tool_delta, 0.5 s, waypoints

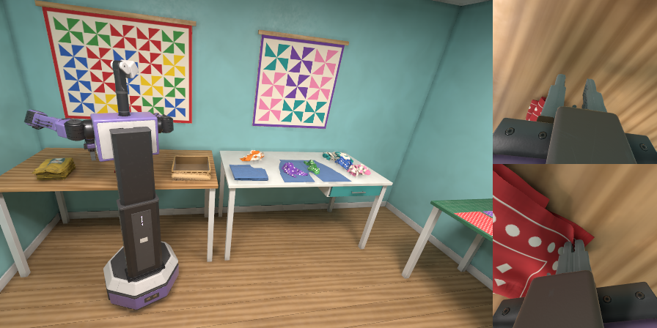R -932 866 1802, 0 100 0, -83 -1 56, 3. L -1079 764 1651, 0 100 0, -52 0 86, 28. Base. Camera 881, 4 39 92, 100 -9 0

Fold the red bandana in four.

R489489470501501491502 L500501500 B500500500
